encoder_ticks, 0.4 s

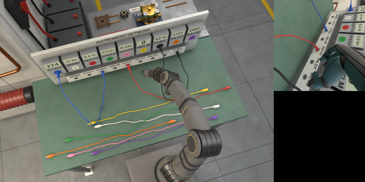R joints 73 16 65 114 18 20 -107, 531 -62 170, 49 -40 -78, 46 87 -16, 21, tips 14 16 90, 14 63 92, 5 37 62. Torso joints 580. Base. Camera 71 149 1181, 35 -10 -93, -29 -96 -1
2879,2234,2792,3350,2257,2278,831,21,14,16,90,14,63,92,5,37,62,580,0,0,2048

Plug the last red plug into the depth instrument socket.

3223,2173,2945,3418,2431,2284,698,21,14,16,90,13,63,91,5,37,61,580,0,0,2048
